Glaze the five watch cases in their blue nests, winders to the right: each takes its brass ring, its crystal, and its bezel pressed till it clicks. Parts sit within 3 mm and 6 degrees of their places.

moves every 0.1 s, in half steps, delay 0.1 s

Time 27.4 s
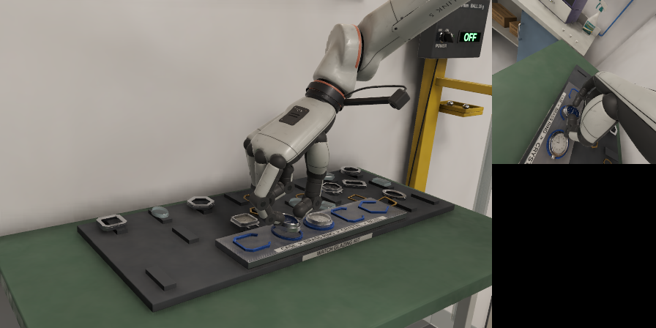C518 R519581433499600500421499439011t524543655i525588657m509564589r485561580l469560572e615461407

R504510498
R504508498
R504510500
R502510499
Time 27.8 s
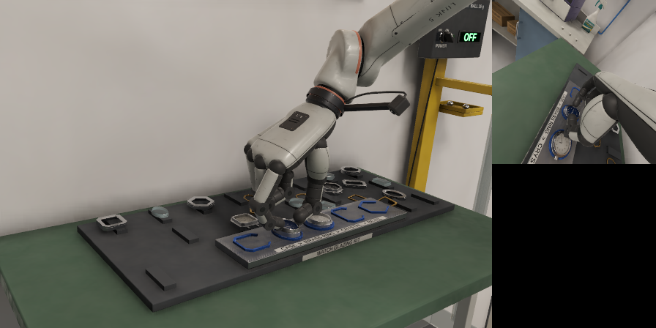C518 R520583433499600500420499440011t524543655i525588657m509564589r485561580l469560572e614462407

hold
R502504499
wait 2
Rt501510497i501491496
Rt500499500i500499500
Ri500501500
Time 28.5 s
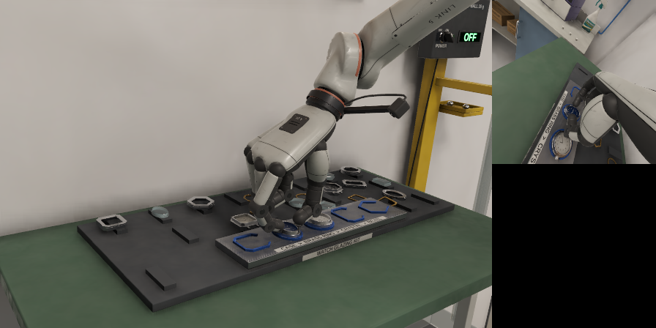C518 R520584433499600500420499440012t524543655i525588657m509564589r485561580l469560572e614462407

Rt500498500i500502500
Rt500497500i500503500
Rt500497500i500504501
Rt500496500i499508501m500499506r500497504l501497503
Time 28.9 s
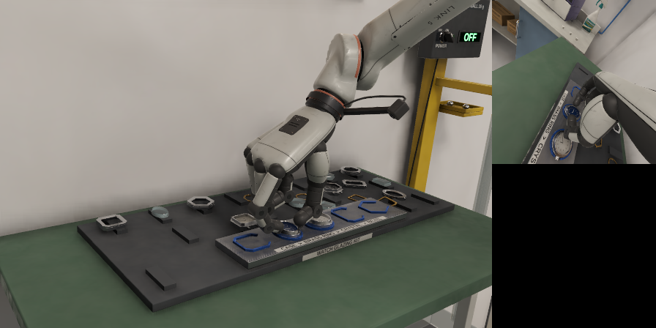C518 R520584433499600500420499440015t524541655i525589656m509564589r485561580l469560572e614462408

Rt500498500i499507500m500499508r501496505l500498504
Ri499503499m500499508r500499507l501497508
Rm500500508r500499505l500500505
Ri500498500m500499508l501499503
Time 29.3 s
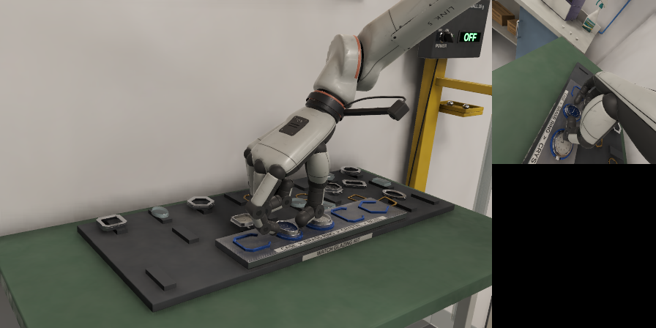C518 R520585433499600500420499440020t524538655i524596657m509563598r486558586l469556578e614462408

Rt500501500i500499500r500500503l501500502
Rr500500503l501500502
Rm500500501r500500503l501500502
Rm500500501r500500503l500500502
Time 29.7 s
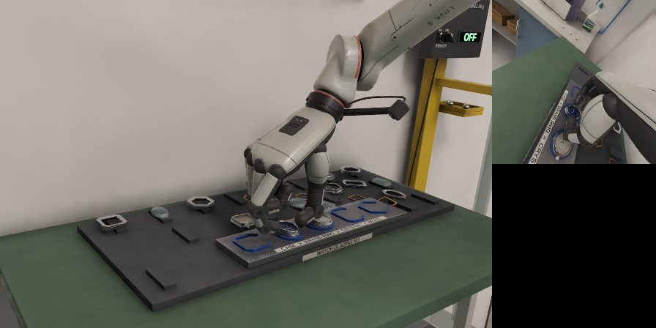C518 R520584433499600500420499440018t524539655i524595657m509562605r486558590l469556582e614462408

R502492499t499497500i499502500r500500503l500500502
R502484499l500500502
R507480510500502500500l501499501
R518486529500504500500i500501500l501499501
R528494557500506500500
